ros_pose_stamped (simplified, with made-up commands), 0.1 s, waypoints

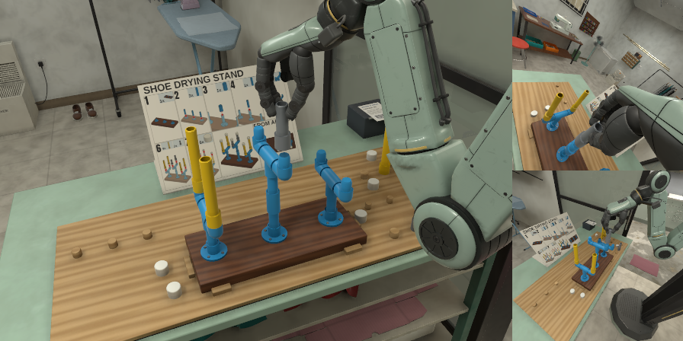R 496 96 379, 10 4 -99, 91 39 10, 11, tips 19 40 148, 32 71 150, 8 69 149, -14 52 67. Base. Camera -80 436 695, 75 -37 -55, -47 -88 -6
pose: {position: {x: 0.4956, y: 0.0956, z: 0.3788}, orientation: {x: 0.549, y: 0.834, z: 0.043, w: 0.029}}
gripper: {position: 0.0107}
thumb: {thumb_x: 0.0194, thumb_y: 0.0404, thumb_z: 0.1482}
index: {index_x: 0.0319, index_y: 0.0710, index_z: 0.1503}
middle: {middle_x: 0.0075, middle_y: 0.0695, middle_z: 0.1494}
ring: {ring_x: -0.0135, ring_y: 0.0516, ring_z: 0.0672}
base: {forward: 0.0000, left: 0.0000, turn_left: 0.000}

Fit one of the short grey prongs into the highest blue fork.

pose: {position: {x: 0.4957, y: 0.0943, z: 0.3738}, orientation: {x: 0.549, y: 0.834, z: 0.044, w: 0.029}}
gripper: {position: 0.0000}
thumb: {thumb_x: 0.0222, thumb_y: 0.0585, thumb_z: 0.1422}
index: {index_x: 0.0290, index_y: 0.0587, index_z: 0.1461}
middle: {middle_x: 0.0073, middle_y: 0.0627, middle_z: 0.1466}
ring: {ring_x: -0.0135, ring_y: 0.0523, ring_z: 0.0676}
